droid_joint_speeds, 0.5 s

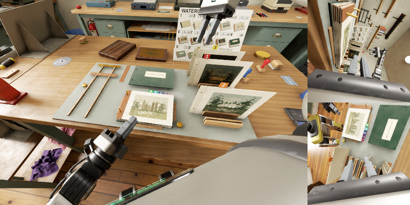R joints 115 53 -110 63 -52 109 -76, 460 -352 255, -26 36 -90, 96 5 -26, 33. L joints -11 35 -46 131 -7 -6 -65, 307 -22 96, 60 -80 3, 3 6 100, 10. Torso joints 428. Base. Head -20 52. Camera 111 -26 434, 58 -21 -79, -34 -94 0

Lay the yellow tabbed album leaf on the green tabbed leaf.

[-0.07, 0.29, 0.12, -0.26, 0.08, -0.24, -0.06, 0.70, 0.00, 0.00, 0.00, 0.00, 0.00, 0.00, 0.00, 0.91, 0.000, 0.000, 0.000, 0.000, 0.00, 0.00]
